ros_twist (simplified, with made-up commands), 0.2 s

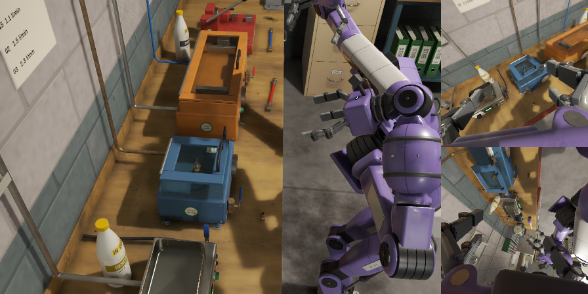R 329 -9 606, 19 66 -73, -98 14 -12, 128. L 255 293 519, 87 -4 -50, -9 -99 -7, 128. Camera 166 1157 1193, 27 -69 -67, -93 -36 -1

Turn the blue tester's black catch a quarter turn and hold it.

right_twist: {linear: {x: 0.000, y: 0.000, z: 0.000}, angular: {x: 0.00, y: 0.00, z: 0.00}}
right_gripper: {position: 0.128}
left_twist: {linear: {x: 0.000, y: 0.000, z: 0.000}, angular: {x: 0.00, y: 0.00, z: 0.00}}
left_gripper: {position: 0.128}
